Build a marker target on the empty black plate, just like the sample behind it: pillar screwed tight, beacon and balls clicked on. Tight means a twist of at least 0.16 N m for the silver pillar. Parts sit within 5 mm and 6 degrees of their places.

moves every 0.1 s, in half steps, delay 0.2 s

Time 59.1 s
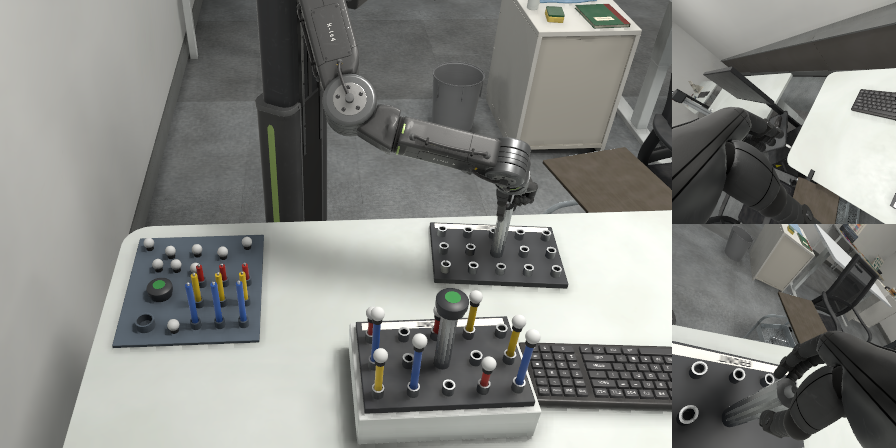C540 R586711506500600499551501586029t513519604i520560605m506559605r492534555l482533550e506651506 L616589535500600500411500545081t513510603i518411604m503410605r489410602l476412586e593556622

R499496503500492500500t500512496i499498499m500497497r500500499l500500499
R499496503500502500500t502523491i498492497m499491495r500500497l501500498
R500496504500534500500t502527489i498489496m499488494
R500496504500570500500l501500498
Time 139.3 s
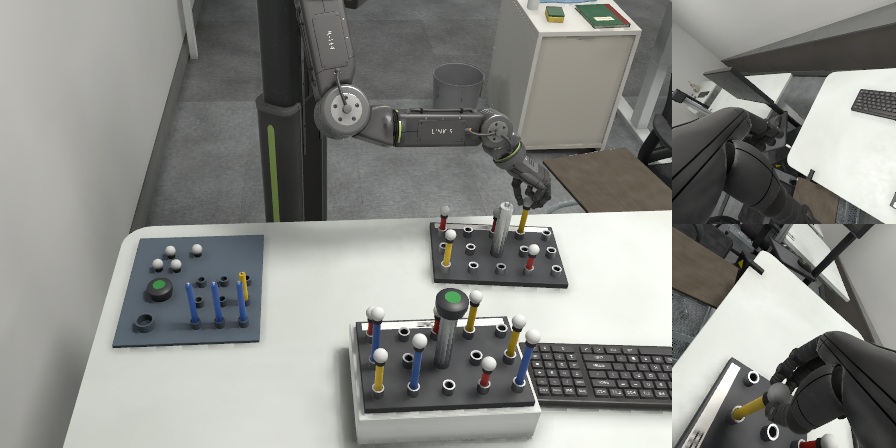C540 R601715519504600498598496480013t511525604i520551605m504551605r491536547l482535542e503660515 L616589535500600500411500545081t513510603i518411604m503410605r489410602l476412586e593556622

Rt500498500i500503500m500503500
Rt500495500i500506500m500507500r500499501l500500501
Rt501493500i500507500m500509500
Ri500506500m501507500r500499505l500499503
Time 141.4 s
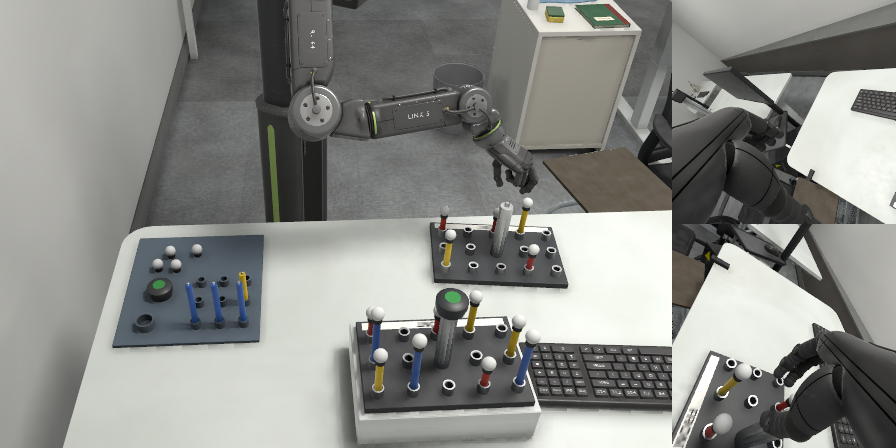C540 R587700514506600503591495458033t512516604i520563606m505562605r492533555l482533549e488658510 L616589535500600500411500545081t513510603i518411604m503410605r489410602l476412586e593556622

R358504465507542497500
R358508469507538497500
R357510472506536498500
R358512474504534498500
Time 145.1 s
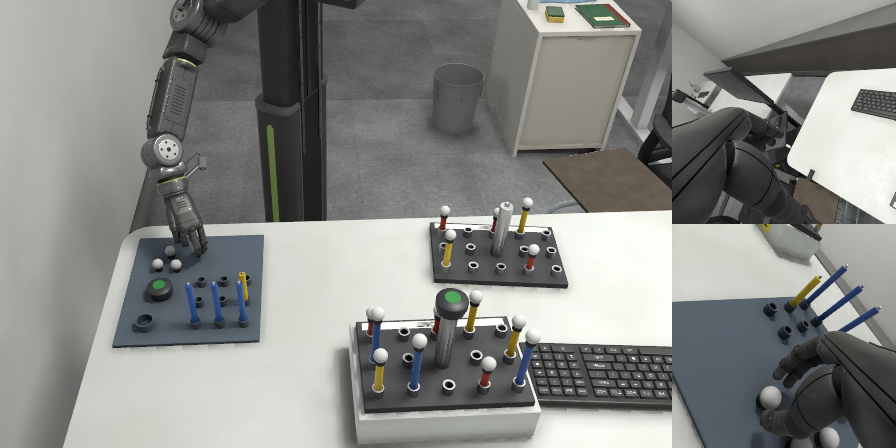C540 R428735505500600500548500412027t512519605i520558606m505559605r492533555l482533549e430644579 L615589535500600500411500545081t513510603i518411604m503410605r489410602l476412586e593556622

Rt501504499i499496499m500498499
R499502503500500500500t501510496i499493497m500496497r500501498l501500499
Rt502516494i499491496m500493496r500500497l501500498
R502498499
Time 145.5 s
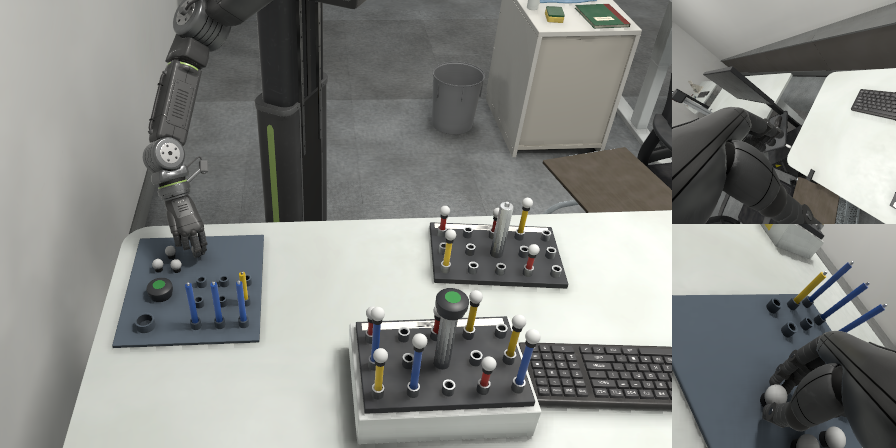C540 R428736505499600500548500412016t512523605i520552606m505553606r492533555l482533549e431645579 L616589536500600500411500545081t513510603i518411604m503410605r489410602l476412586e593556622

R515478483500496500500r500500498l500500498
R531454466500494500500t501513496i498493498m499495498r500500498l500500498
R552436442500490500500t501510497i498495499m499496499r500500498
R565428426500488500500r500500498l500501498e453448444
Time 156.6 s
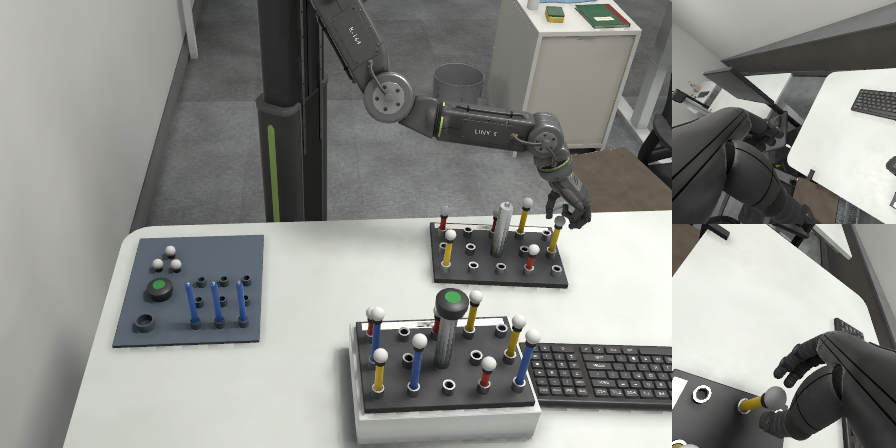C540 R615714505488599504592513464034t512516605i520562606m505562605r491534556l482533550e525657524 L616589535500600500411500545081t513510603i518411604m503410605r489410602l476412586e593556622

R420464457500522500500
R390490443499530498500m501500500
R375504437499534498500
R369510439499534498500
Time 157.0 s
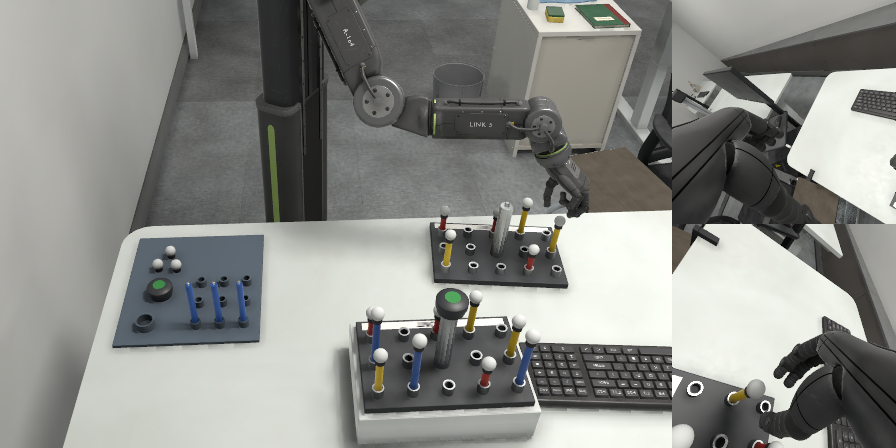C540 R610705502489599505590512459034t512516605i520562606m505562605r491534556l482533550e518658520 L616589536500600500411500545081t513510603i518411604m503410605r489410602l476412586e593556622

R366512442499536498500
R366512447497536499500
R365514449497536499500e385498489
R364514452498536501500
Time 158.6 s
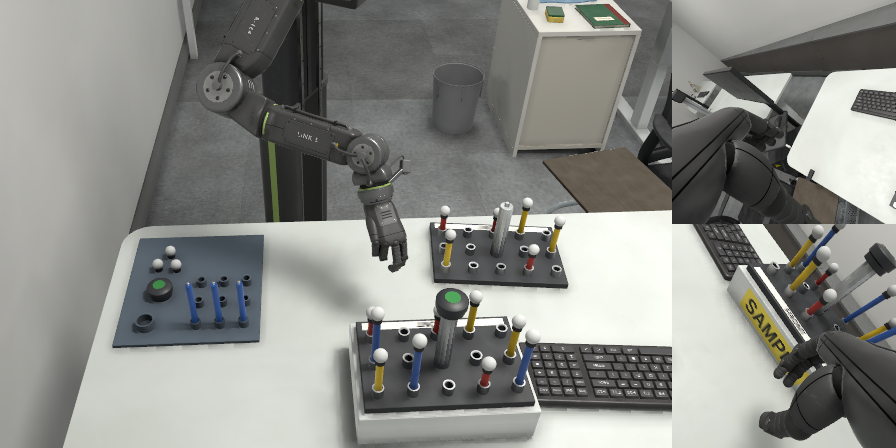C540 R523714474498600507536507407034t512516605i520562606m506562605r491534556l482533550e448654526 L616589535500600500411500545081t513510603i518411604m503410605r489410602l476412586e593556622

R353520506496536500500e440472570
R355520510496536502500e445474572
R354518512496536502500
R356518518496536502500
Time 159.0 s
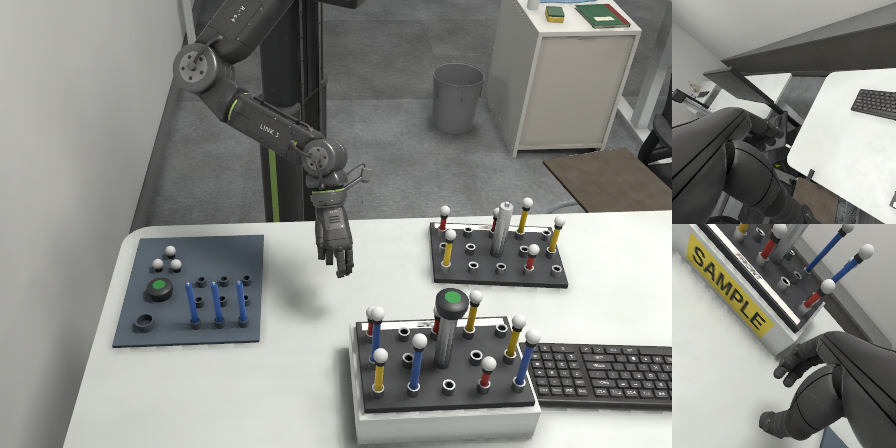C540 R500717474499600505517506402034t512516605i520562606m506562605r491534556l482533550e437650536 L616589535500600500411500545081t513510603i518411604m503410605r489410602l476412586e593556622

R356518522498536501500
R357520526496536502500
R357520530496536502500e477478570
R360520533496534502500
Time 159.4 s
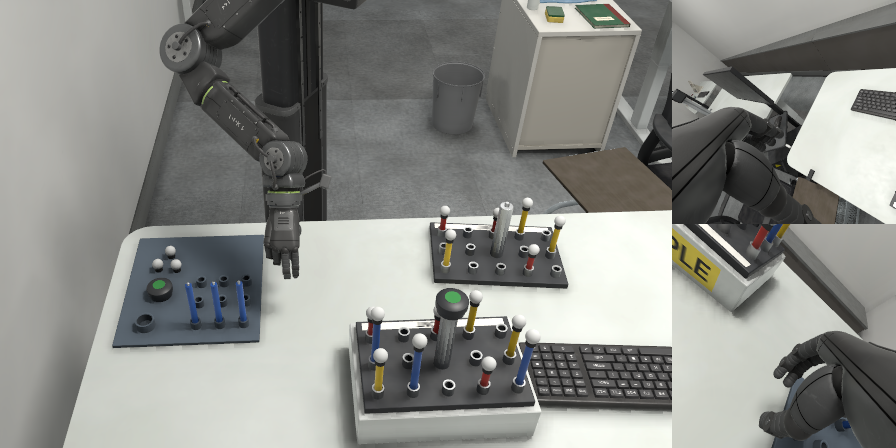C540 R477720476500600504498504400034t512516605i520562606m506562605r491534556l482533550e429646549 L616589535500600500411500545081t513510603i518411604m503410605r489410602l476412586e593556622

R360520538496534502500e493488572
R363520541496534502500e503500576
R363520545496536502500e507502571
R364520549497536503500
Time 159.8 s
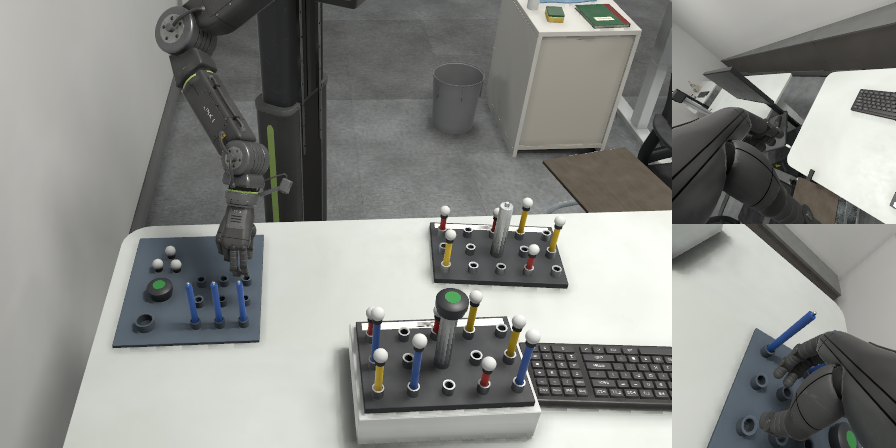C540 R455724480501600503478503402034t512516605i520562606m506562605r491534556l482533550e426643560 L616589535500600500411500545081t513510603i518411604m503410605r489410602l476412586e593556622

R367522550497536503500
R378524550499532503500
R395524545498528501500
R429516533498520501500
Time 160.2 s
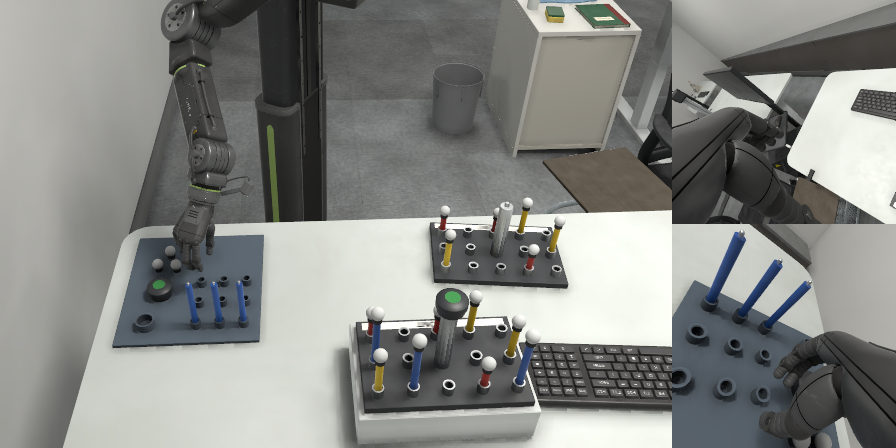C540 R433727487501600501460501409034t512516605i520562606m506562605r491534556l482533550e427642571 L616589536500600500411500545081t513510603i518411604m503410605r489410602l476412586e593556622

R462508518
hold
hold
hold
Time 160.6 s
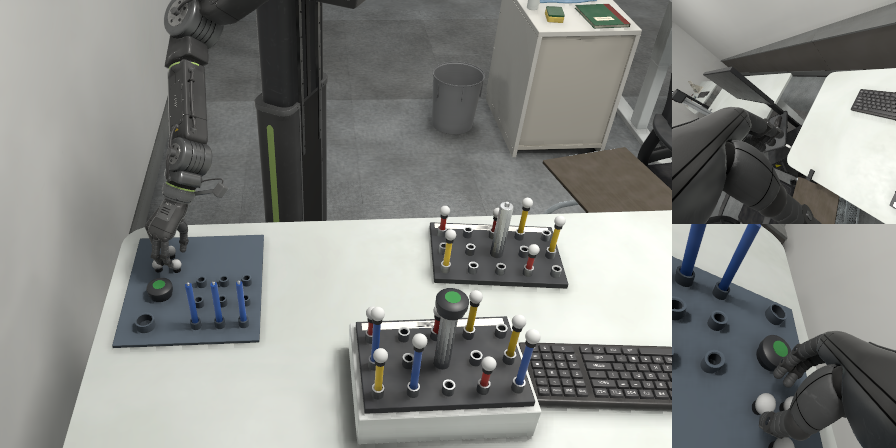C540 R419730493501600500448500414034t512516605i520562606m506562605r491534556l482533550e428642574 L615589535500600500411500545081t513510603i518411604m503410605r489410602l476412586e593556622

hold
hold
R502518504
R503534503t501504500i500496500m500497500
R503538503t501509500i500491500m500491500
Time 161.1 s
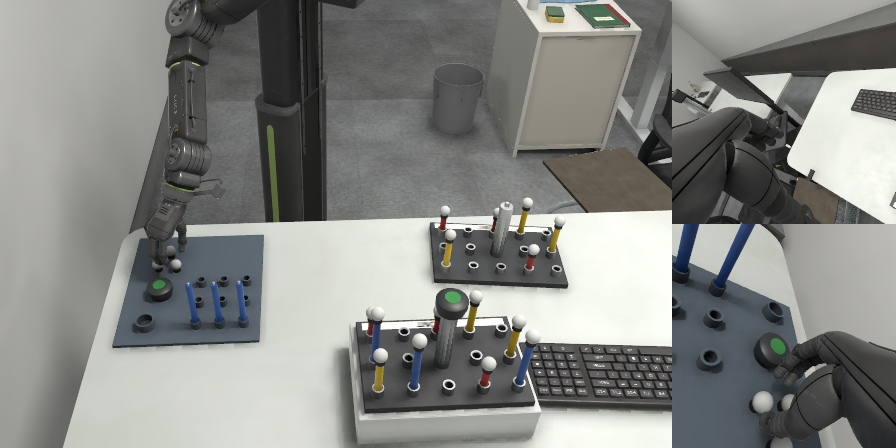C540 R419730493500600500448500415034t512516605i520562606m506562605r491534556l482533550e428643575 L615589535500600500411500545081t513510603i518411604m503410605r489410602l476412586e593556622

R501528502t500513500i500487500m500488500
Rt500504499i499498499m500498499
Rt501508497i499496498m499497498r500500498l501500499
Rt501514495i499495498m499495497l501500498
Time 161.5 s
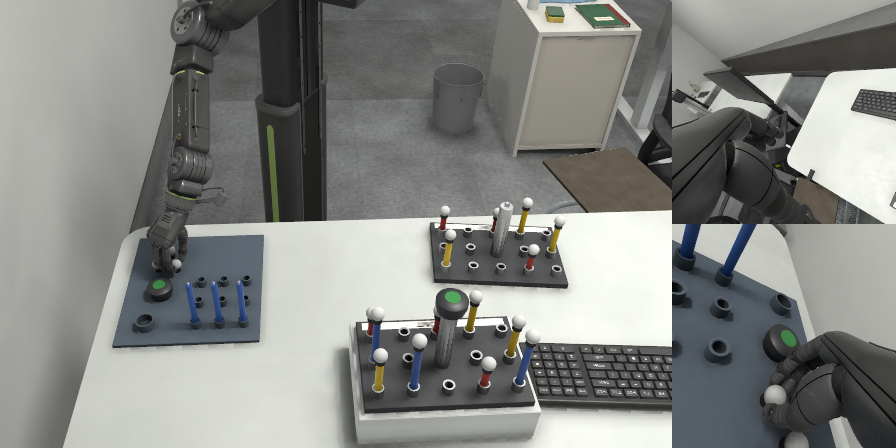C540 R419736493500600500448500415016t513524605i521552606m506553606r491534556l482533550e430646573 L616589535500600500411500545081t513510603i518411604m503410605r489410602l476412586e593556622

Rt501514496i499493498m499493498r500500497
Rm500493498l501500498
R501496502r500500498l501500498
R508474493500494500500r500500498
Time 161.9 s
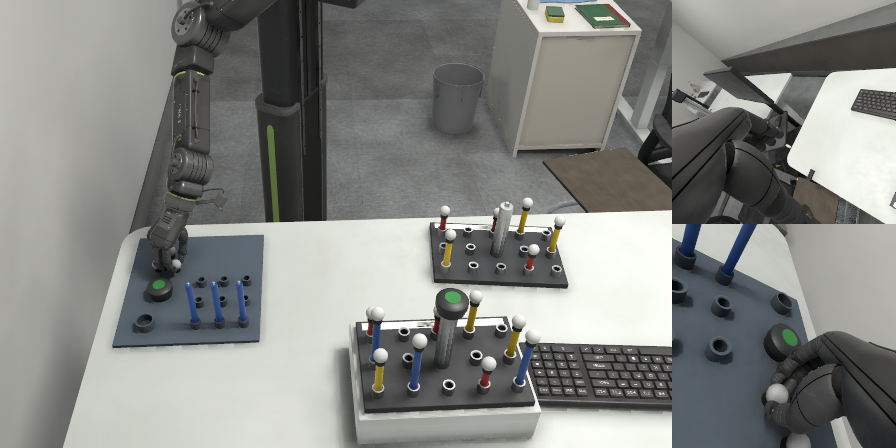C540 R419736493500600500448500415014t513526604i520553605m505553605r491534553l482533548e431647573 L616589535500600500411500545081t513510603i518411604m503410605r489410602l476412586e593556622

R517448478500490500500r500500498l500500498
R532426457500484500500
R545418441500480500500r500500498l500500498
R557418427500478500500e474472459
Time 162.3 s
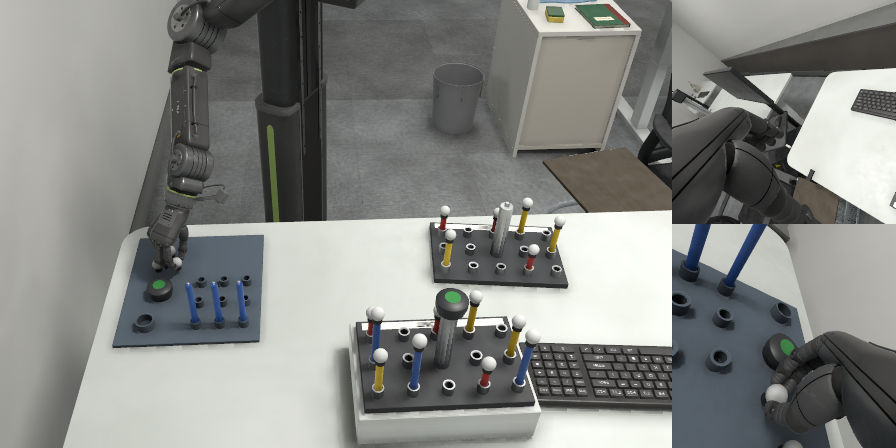C540 R421732491500600500451500413014t513526604i520552605m505553605r492533551l482533545e429645573 L615589535500600500411500545081t513510603i518411604m503410605r489410602l476412586e593556622

R563422420500478500500e492496458
R565426417500478500500r500501498l500501499e508520460
R567430414500476500500e520536459
R568432412500476500500e528542452
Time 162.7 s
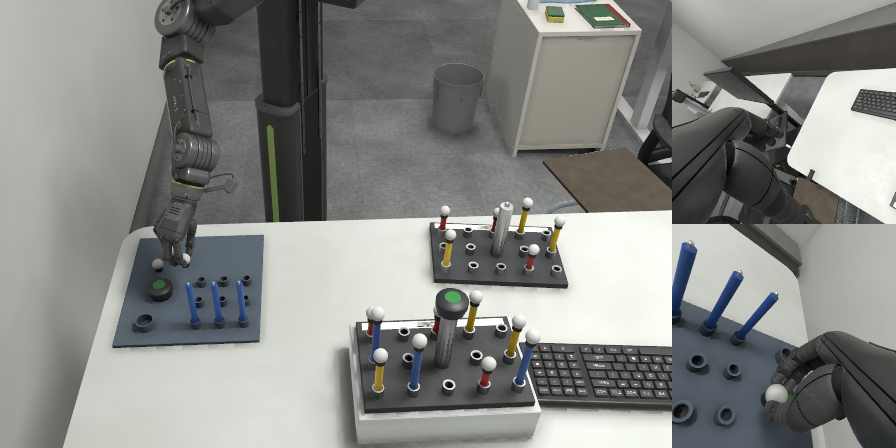C540 R430719479500600500461500408014t513526604i520552605m505553605r492533549l482533544e425640567 L615589535500600500411500545081t513510603i518411604m503410605r489410602l476412586e593556622

R568438412499476498500e522530437
R563448416499478498500
R556462425499482498500
R538476450498488501500
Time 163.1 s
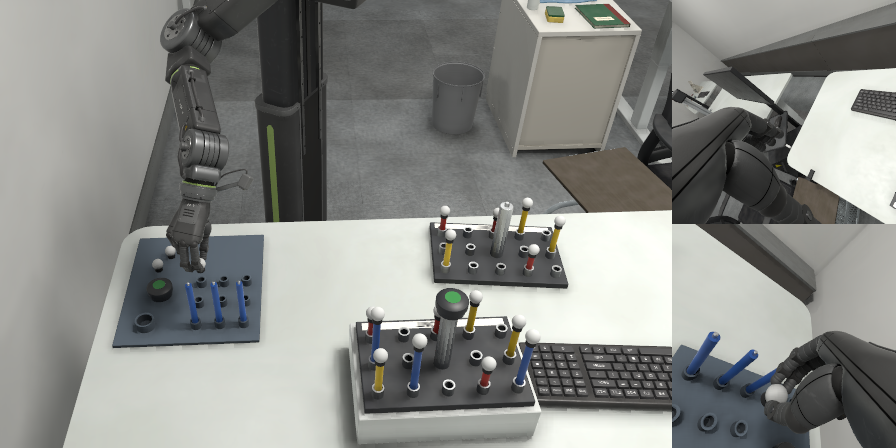C540 R441708465500600500474500404014t513526604i520552605m505553605r492534548l482534543e428645560 L616589535500600500411500545081t513510603i518411604m503410605r489410602l476412586e593556622

hold
R508494493
hold
hold
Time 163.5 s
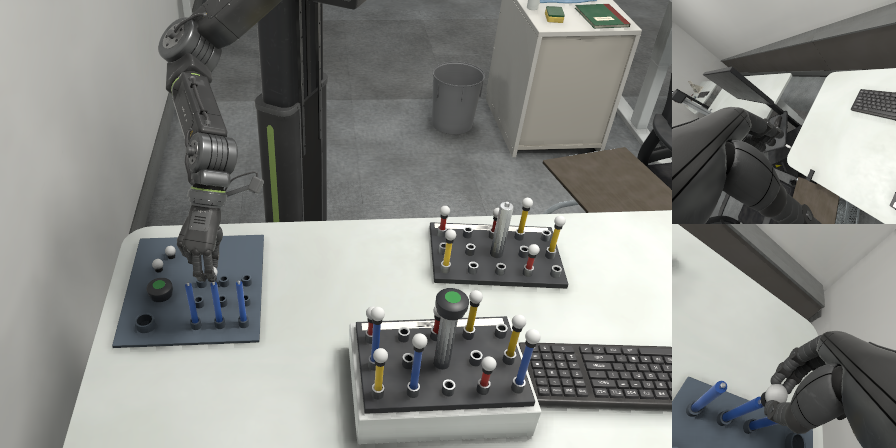C540 R447705456500600500480500402014t513526604i520552605m505553605r492534548l482534543e429646551 L616589535500600500411500545081t513510603i518411604m503410605r489410602l476412586e593556622

hold
R499504503
R498510505
R498514505
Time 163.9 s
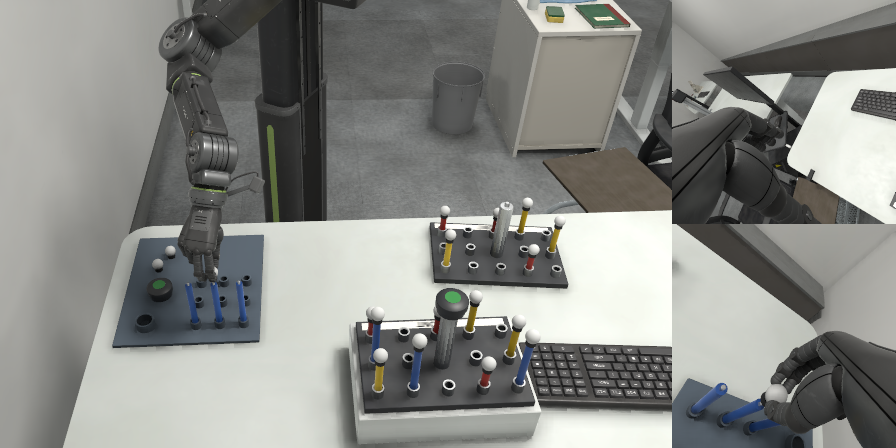C540 R447705456500600500480500402014t513526604i520552605m505553605r492534548l482534543e429646550 L616589535500600500411500545081t513510603i518411604m503410605r489410602l476412586e593556622

R498518505
R499516503
R499514503
R499510503
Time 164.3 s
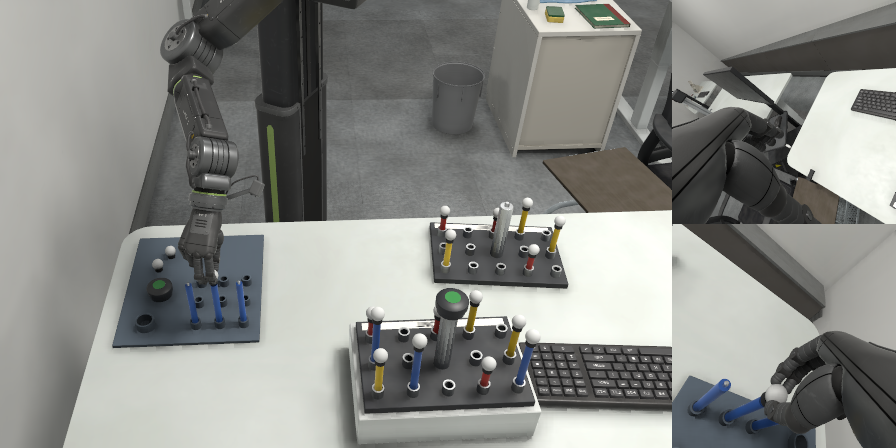C540 R447708456500600500480500402014t513526604i520552605m505553605r492534548l482534543e430647550 L616589535500600500411500545081t513510603i518411604m503410605r489410602l476412586e593556622

R499504503
R499494503t500512497i499493498r500501500l500501500
R499480503
R499456503
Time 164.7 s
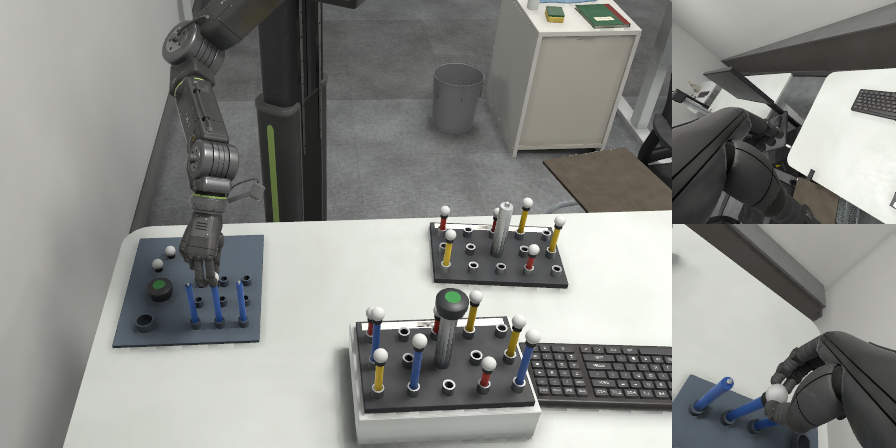C540 R447708456499600499480499402014t513526604i520552605m505553605r492534548l482534543e430648550 L616589536500600500411500545081t513510603i518411604m503410605r489410602l476412586e593556622

R499438503e486482503
R499446503r500501499e491488504
R500466504e496496502
Re499500498
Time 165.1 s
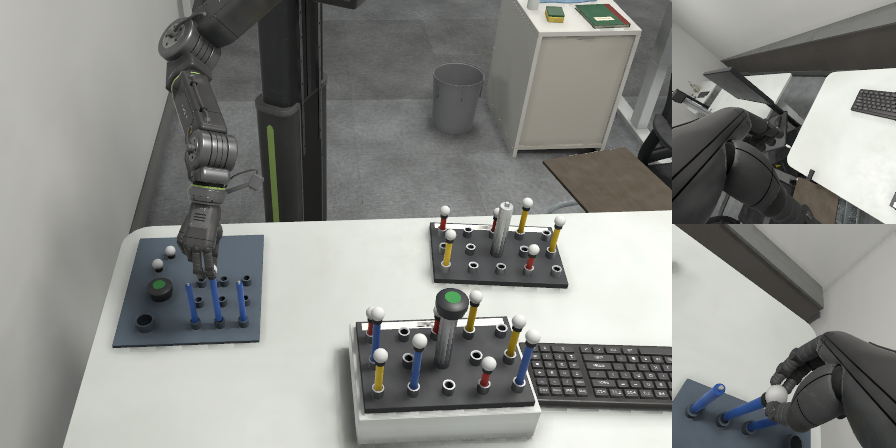C540 R447702456499600500480500402014t511526604i520552605m505553605r492535548l482535543e429646551 L615589535500600500411500545081t513510603i518411604m503410605r489410602l476412586e593556622

hold
hold
hold
hold
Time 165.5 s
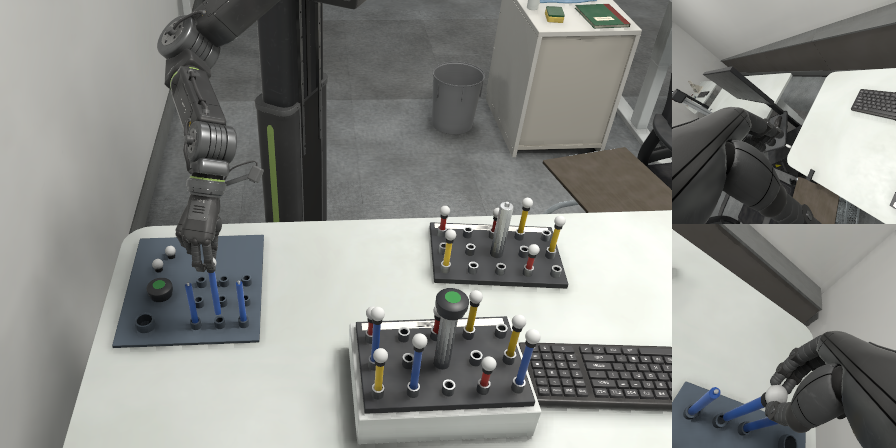C540 R447699457500600500480500402014t511526604i520552605m505553605r492536547l482535543e428645551 L616589535500600500411500545081t513510603i518411604m503410605r489410602l476412586e593556622

R499492503t502512496
R501464502e497496499
R501432502500498500500e502502504
R503402503500490500500e504506505
R509388507500480500500e494492502
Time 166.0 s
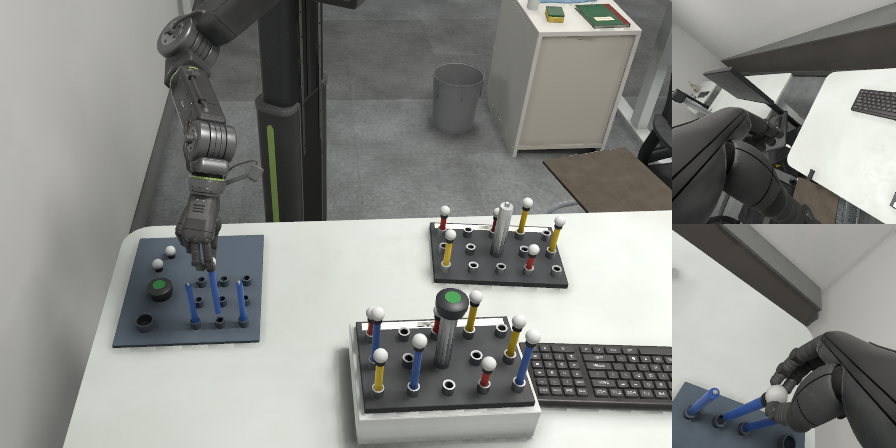C540 R447698457499600500480500402014t512526604i520552605m505553605r492536547l482535543e428645551 L616589535500600500411500545081t513510603i518411604m503410605r489410602l476412586e593556622

R526390515502468499500e483476500
R547402526502458499500e474464500
R573422537500452500500e477466501
R592442546500452500500e481472501
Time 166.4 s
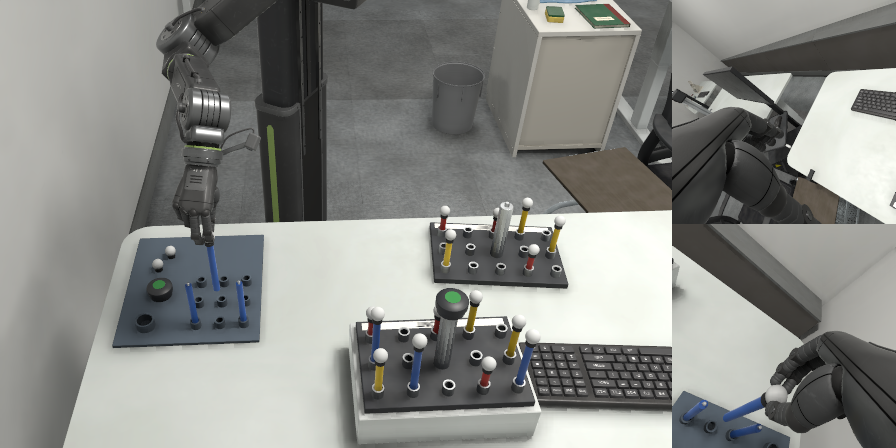C540 R448682457499600500489500401013t512526604i520552605m505553605r492536547l482535543e427644552 L616589535500600500411500545081t513510603i518411604m503410605r489410602l476412586e593556622

R608464553500450500500
R619480557502452499500t503512496
R625496561502452499500
R627506563501452497500
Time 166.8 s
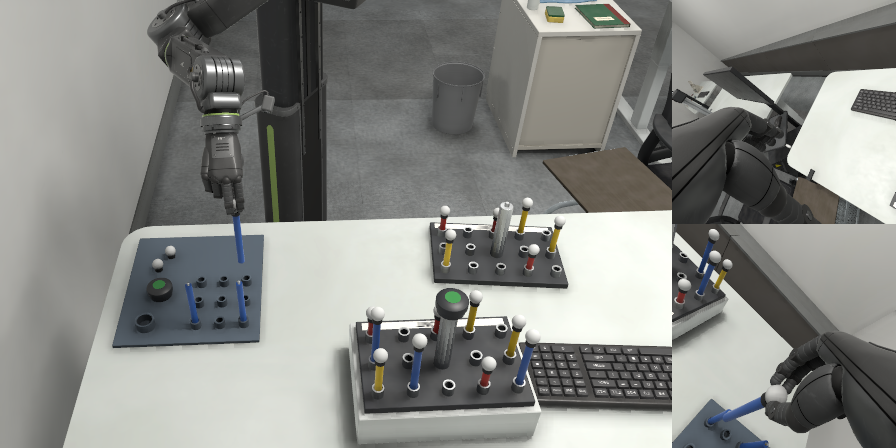C540 R462671463499600500515500401013t512526604i520552605m505553605r492536547l482535543e424639553 L615589535500600500411500545081t513510603i518411604m503410605r489410602l476412586e593556622

R627514563501454497500
R626520561501456497500
R626524561502458499500
R626528561502460499500
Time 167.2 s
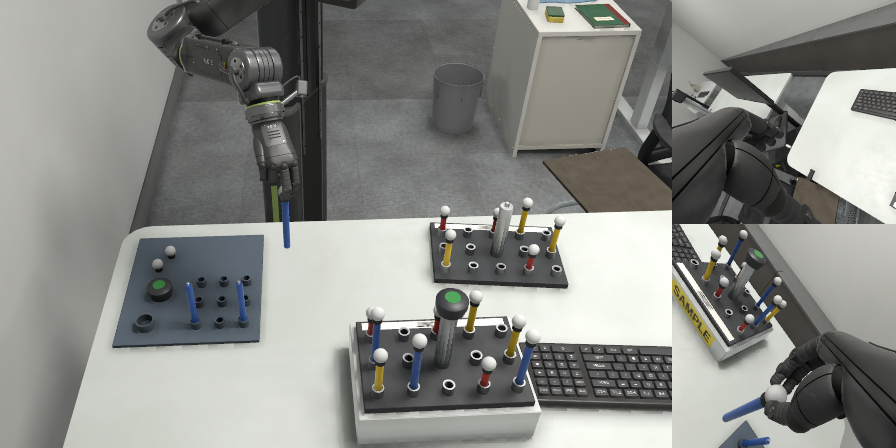C540 R482672472499600500540500408013t513526604i520552605m505553605r492536547l482535543e425640551 L616589535500600500411500545081t513510603i518411604m503410605r489410602l476412586e593556622

R625532561502464499500
R625536561501466497500e531518440
R625538561499468498500e537518433
R625540561499468498500
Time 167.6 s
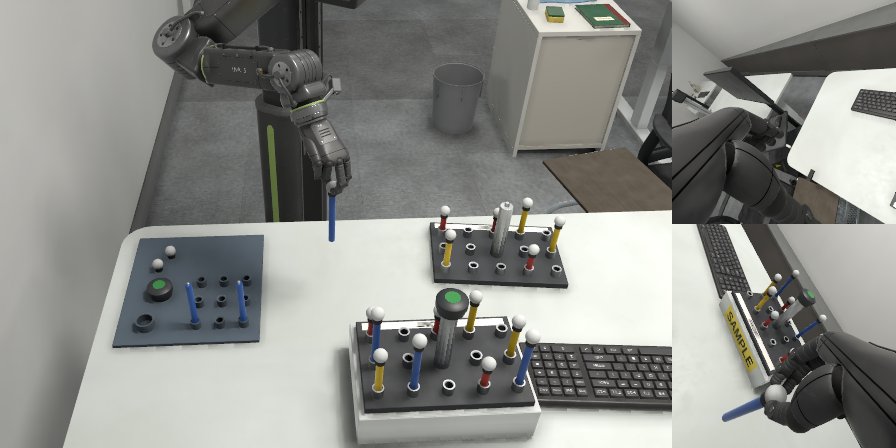C540 R502676482498600500559501420013t513526604i520552605m505553605r492536547l482535543e428643544 L616589535500600500411500545081t513510603i518411604m503410605r489410602l476412586e593556622

R622542560499470498500
R622546560502472499500
R619548559502474499500
R619548559502476499500
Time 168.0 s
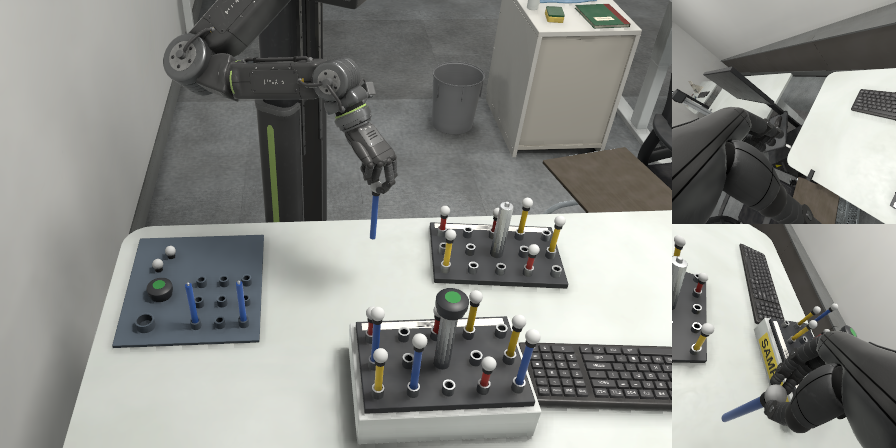C540 R524684492498600499574501432013t513527604i520552605m505553605r492536547l482535543e438649531 L616589535500600500411500545081t513510603i518411604m503410605r489410602l476412586e593556622

R619550559499480498500
R617552558499482498500
R609554555499484498500
R593550548499486498500
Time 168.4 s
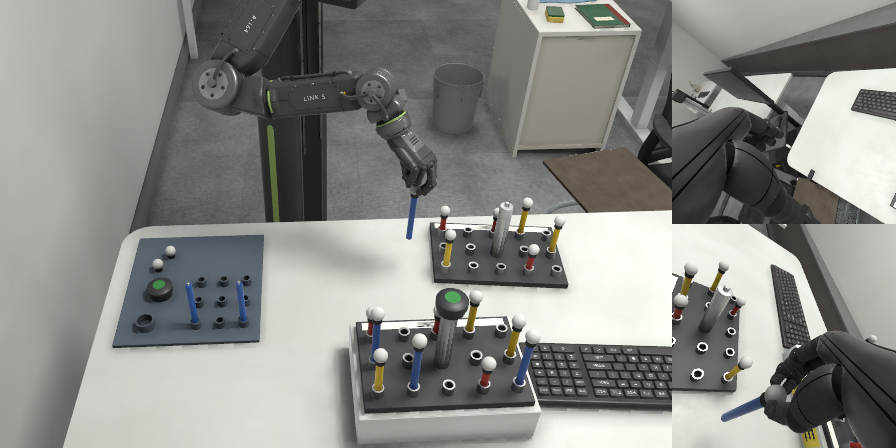C540 R541691500498600500581502441013t513527604i520552605m505553605r492536547l482535543e449656527 L616589535500600500411500545081t513510603i518411604m503410605r489410602l476412586e593556622

R564536534t501511496i498493497m500495498
hold
hold
hold
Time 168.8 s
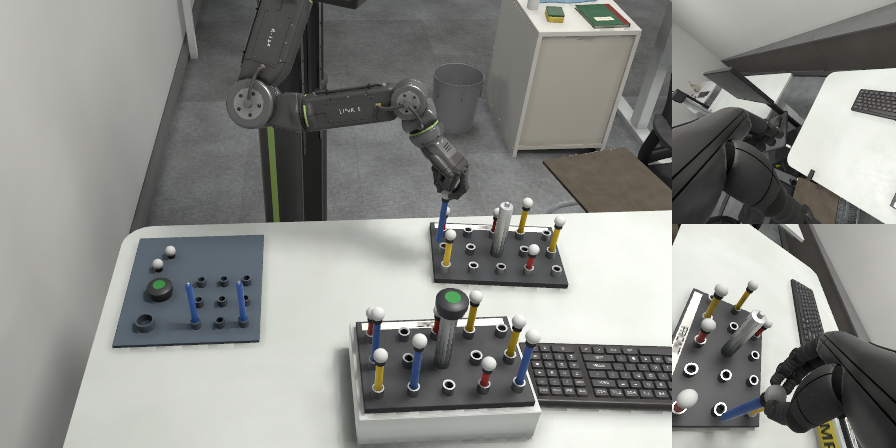C540 R556699507498600499585502447013t513527604i520552605m505553605r492536547l482535543e463663528 L616589535500600500411500545081t513510603i518411604m503410605r489410602l476412586e593556622

hold
hold
R501502497
R501506493
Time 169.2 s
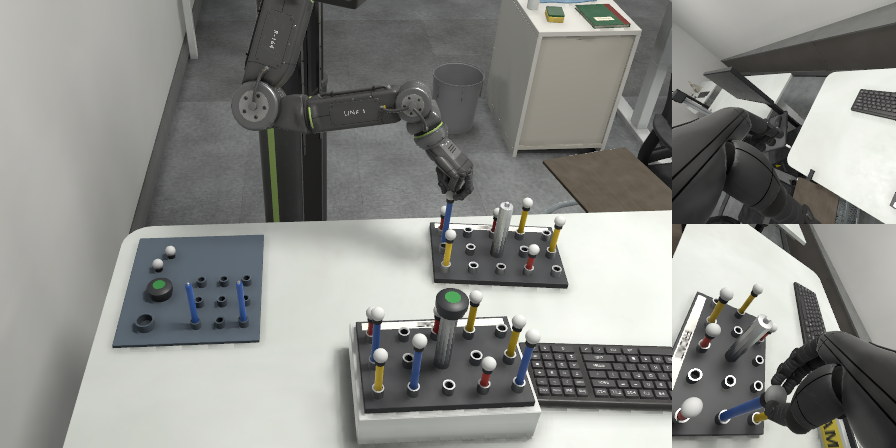C540 R558700508498600499585501448013t513526604i519551604m505553605r492536547l482535543e464664528 L615589535500600500411500545081t513510603i518411604m503410605r489410602l476412586e593556622

R501508493
R501510497
R498514501
R499520503
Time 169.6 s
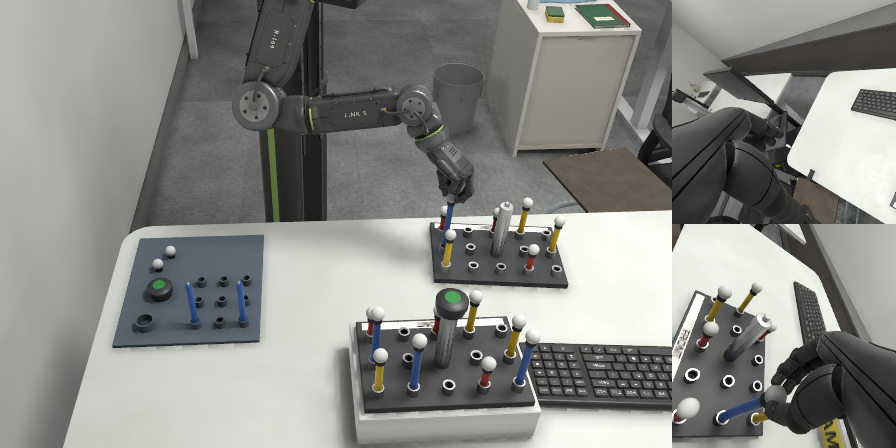C540 R558701506498600499585501448013t513526604i519551604m505553605r492536547l482535543e464664528 L616589535500600500411500545081t513510603i518411604m503410605r489410602l476412586e593556622

R499516503
R499510503
R499502503500500500500
hold
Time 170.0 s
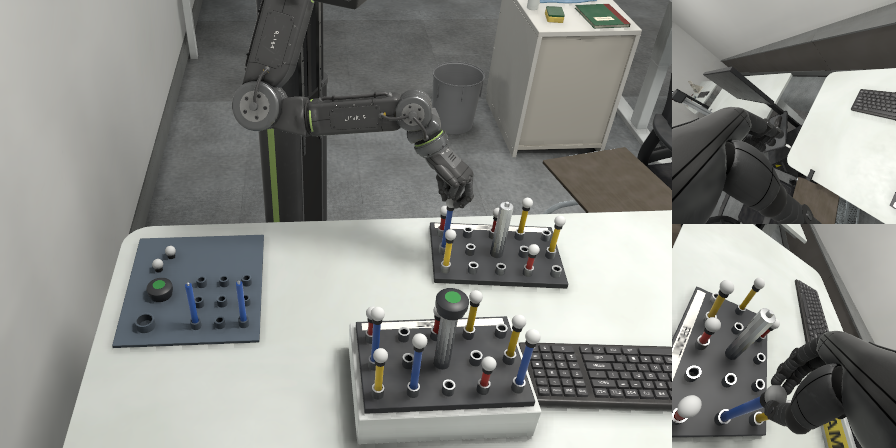C540 R558704506498600499585501448013t513526604i519551604m505553605r492536547l482535543e464664528 L616589535500600500411500545081t513510603i518411604m503410605r489410602l476412586e593556622

hold
R499508507496500500500
R499516513493500499500t500509498i499495499m500497499
R499516513493500499500t500503500i500498500m500499500
Rt500499500i500501500m500501500
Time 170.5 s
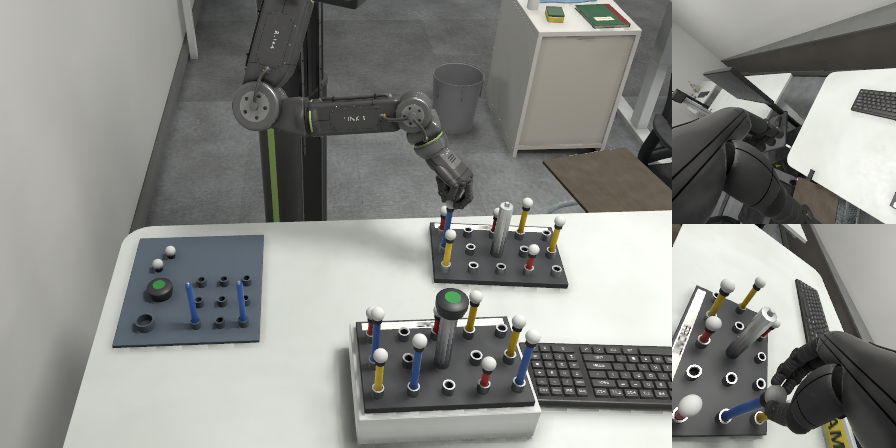C540 R558705507498600499585501448013t513526604i519551604m505553605r492536547l482535543e464665529 L616589535500600500411500545081t513510603i518411604m503410605r489410602l476412586e593556622

Rm500501500
Rt501498500i500502500m500502500
Rt500498500i500503500m500503500
Rt500494500i500507500m500507500r500499501l500500501
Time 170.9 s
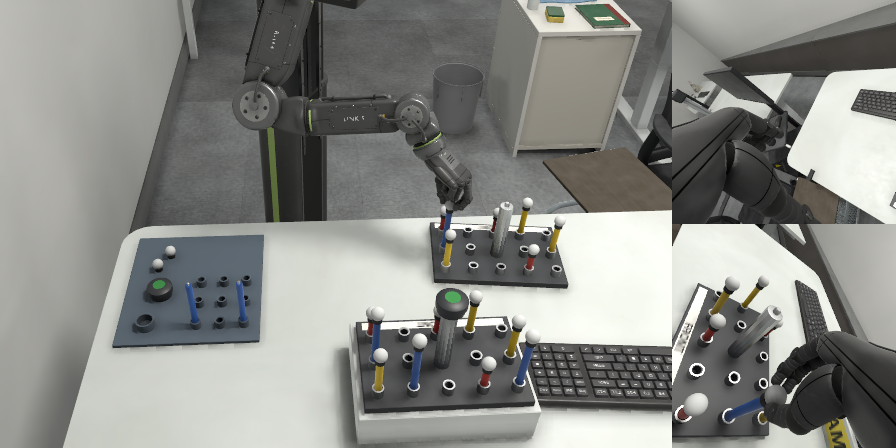C540 R558707508499600496585499448016t512524604i520553605m505554605r492536547l482535543e464665531 L616589536500600500411500545081t513510603i518411604m503410605r489410602l476412586e593556622

Rt500493500i500507500m500507500r500498503l500499503
Rr500499505l500499502
Rr500499504l501499504
Ri500501500l500500503
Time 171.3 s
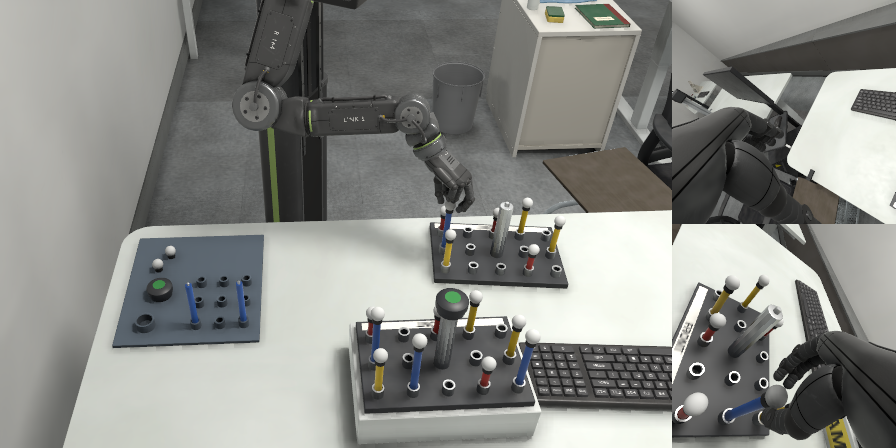C540 R558707508499600496585499448030t512518604i520560605m505561605r492534549l482534545e464665531 L616589535500600500411500545081t513510603i518411604m503410605r489410602l476412586e593556622

Rr500500502
R499496503r500500502l500500501
Rr500500503l501499502
hold
R499490503
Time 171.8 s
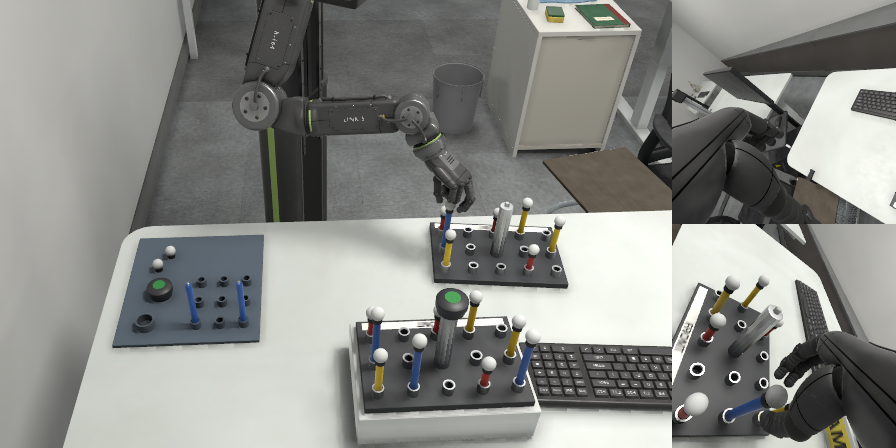C540 R558707508499600496585499448033t512517604i520562605m505562605r492534554l482534548e464665531 L616589535500600500411500545081t513510603i518411604m503410605r489410602l476412586e593556622

R498480501
R490456502
R475436502500498500500
R438442502500496500500
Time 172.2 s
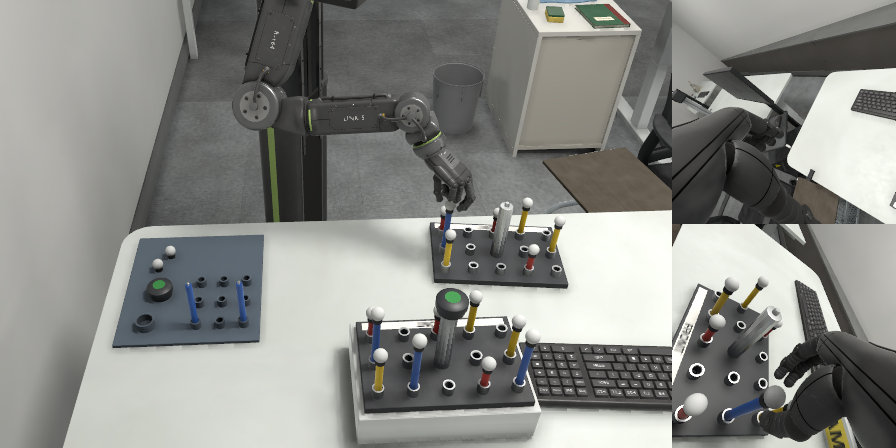C540 R558706508499600496585499448033t512517604i520562605m505562605r492534555l482533550e464665531 L616589535500600500411500545081t513510603i518411604m503410605r489410602l476412586e593556622

R402460499
R374484499500496500500
R361500498
R359512499501498502500
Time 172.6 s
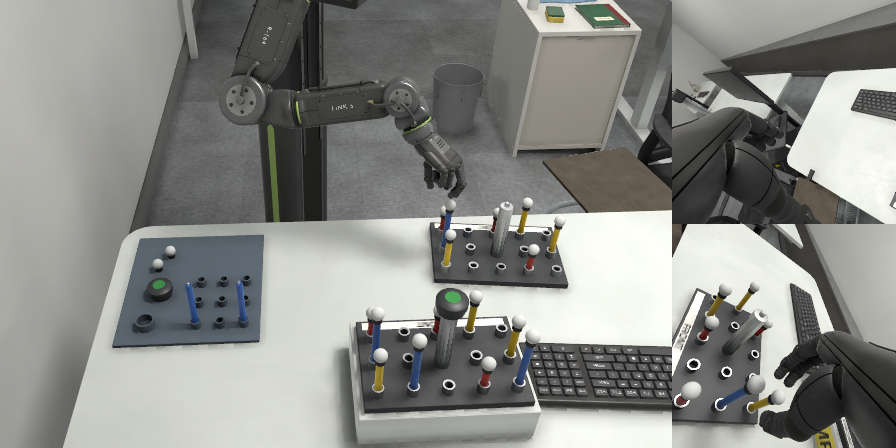C540 R551697507499600496586499449033t512517604i520562605m505562605r492534555l482533550e456661529 L616589535500600500411500545081t513510603i518411604m503410605r489410602l476412586e593556622

R358518497
R358522497501502502500
R358524497
R358526497500506500500e424410572
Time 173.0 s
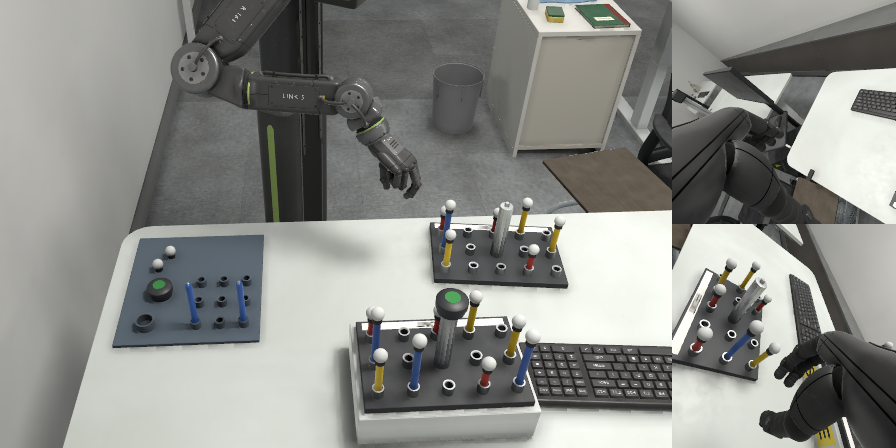C540 R528698507500600497587499450033t512517604i520562605m505562605r492534555l482533550e435647533 L615589535500600500411500545081t513510603i518411604m503410605r489410602l476412586e593556622

R358528497500508500500e445444613
R358530497500510500500e471484652
R358532497501512502500e495510668
R359532499500512500500e512516655
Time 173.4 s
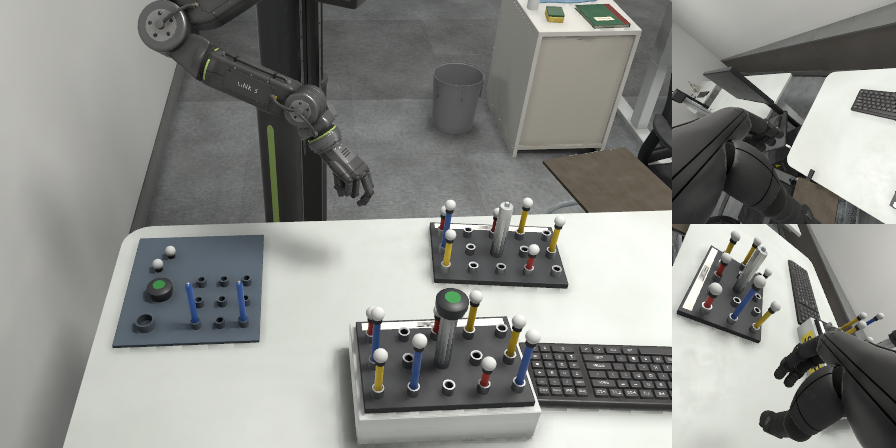C540 R506703506500600498586499448033t512517604i520562605m505562605r492534555l482533550e421632545 L616589535500600500411500545081t513510603i518411604m503410605r489410602l476412586e593556622

R360534501500514500500e520514628
R362536500500516500500e522510601
R361536498498518501500e523508577
R363538498500520500500e519506557
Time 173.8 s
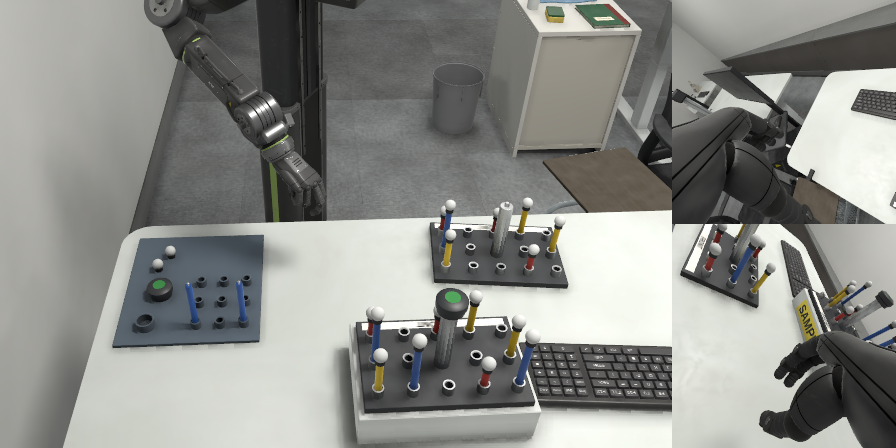C540 R483708505500600499582499443033t512517604i520562605m505562605r492534555l482533550e421633570 L616589536500600500411500545081t513510603i518411604m503410605r489410602l476412586e593556622

R361538498501520502500e513504536
R364538500501522502500
R364538500501524502500
R363540498500526500500
